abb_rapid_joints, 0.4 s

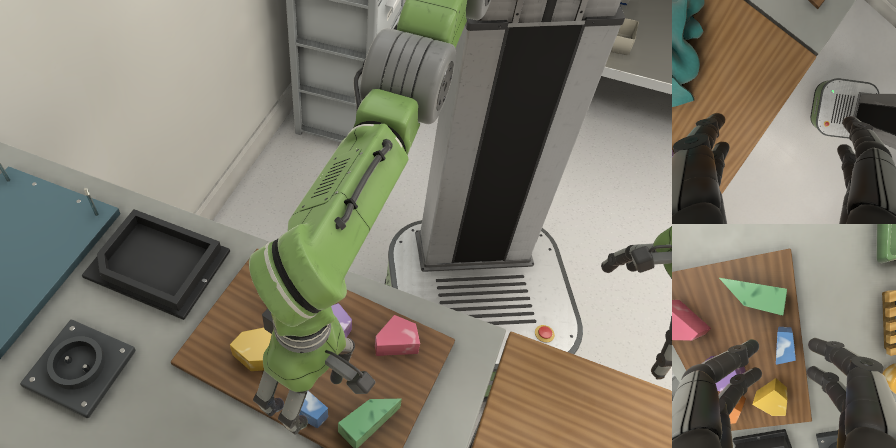R joints 26 23 41 33 40 -119 54, 566 -439 76, 0 0 -100, 77 -64 0, 54, tips 18 -35 146, 18 35 147, -18 35 147, -18 -35 147. L joints -22 18 19 84 121 158 144, 513 -16 126, 1 -16 -99, -99 -10 1, 126, tips 18 74 147, 18 -74 147, -18 -74 147, -18 74 147. Torso joints 799. Base. Camera 919 -422 852, -62 3 -79, 6 100 0
T_ROB_R: MoveAbsJ [26.4,22.8,41.3,32.5,40.1,-119.0,53.8], vmax, fine, tool0;
T_ROB_R: g_MoveTo 54.4;
T_ROB_R: Set_thumb [18.4,-35.1,146.4];
T_ROB_R: Set_index [18.4,35.3,146.5];
T_ROB_R: Set_middle [-18.4,35.3,146.5];
T_ROB_R: Set_ring [-18.4,-35.2,146.5];
T_ROB_L: MoveAbsJ [-21.9,17.8,18.6,84.2,120.7,157.9,143.5], vmax, fine, tool0;
T_ROB_L: g_MoveTo 126.1;
T_ROB_L: Set_thumb [18.4,74.0,146.6];
T_ROB_L: Set_index [18.4,-74.1,146.5];
T_ROB_L: Set_middle [-18.4,-74.1,146.5];
T_ROB_L: Set_ring [-18.4,74.1,146.5];
Set_torso [799.2];
Set_base [0.0,0.0,0.0];

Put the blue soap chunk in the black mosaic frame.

T_ROB_R: MoveAbsJ [26.4,23.6,38.2,32.5,38.1,-115.3,51.3], vmax, fine, tool0;
T_ROB_R: g_MoveTo 44.5;
T_ROB_R: Set_thumb [18.4,-30.2,146.3];
T_ROB_R: Set_index [18.4,30.3,146.5];
T_ROB_R: Set_middle [-18.4,30.3,146.5];
T_ROB_R: Set_ring [-18.4,-30.2,146.5];
Set_base [0.0,0.1,0.0];
